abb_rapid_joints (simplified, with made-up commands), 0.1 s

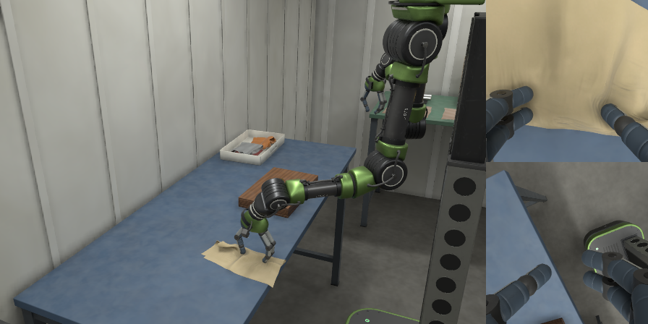R joints 64 -3 135 28 -102 147, 278 -510 1129, -1 0 -100, -95 30 1, 30, tips 0 -24 146, 12 23 147, -12 23 147. L joints 36 -1 89 28 -59 133, 454 435 877, -1 0 -100, 100 -6 -1, 66, tips 0 42 145, 12 -41 147, -12 -41 147. Torso joints 783. Base. Camera -38 1556 1690, 40 -84 -38, -91 -42 -1
T_ROB_R: MoveAbsJ [63.8,-2.6,135.2,27.9,-101.6,146.9], v10, fine, tool0;
T_ROB_R: g_MoveTo 29.9;
T_ROB_R: Set_thumb [0.0,-24.1,145.8];
T_ROB_R: Set_index [11.5,22.8,146.7];
T_ROB_R: Set_middle [-11.5,22.9,146.8];
T_ROB_L: MoveAbsJ [35.6,-0.5,88.6,28.0,-58.6,132.5], v10, fine, tool0;
T_ROB_L: g_MoveTo 66.2;
T_ROB_L: Set_thumb [0.0,42.4,145.3];
T_ROB_L: Set_index [11.5,-41.0,146.7];
T_ROB_L: Set_middle [-11.5,-40.9,146.6];
Set_torso [783.5];
Set_base [0.0,0.0,0.0];

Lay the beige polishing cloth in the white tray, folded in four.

T_ROB_R: MoveAbsJ [63.8,-2.6,135.3,27.9,-101.7,146.9], v10, fine, tool0;
T_ROB_R: g_MoveTo 30.1;
T_ROB_R: Set_thumb [0.0,-24.4,145.8];
T_ROB_R: Set_index [11.5,22.6,146.8];
T_ROB_R: Set_middle [-11.5,23.2,146.9];
T_ROB_L: MoveAbsJ [36.2,-1.2,89.4,28.2,-59.1,132.2], v40, fine, tool0;
T_ROB_L: g_MoveTo 66.8;
T_ROB_L: Set_thumb [0.0,42.0,145.9];
T_ROB_L: Set_index [11.5,-41.4,146.9];
T_ROB_L: Set_middle [-11.5,-41.5,146.5];
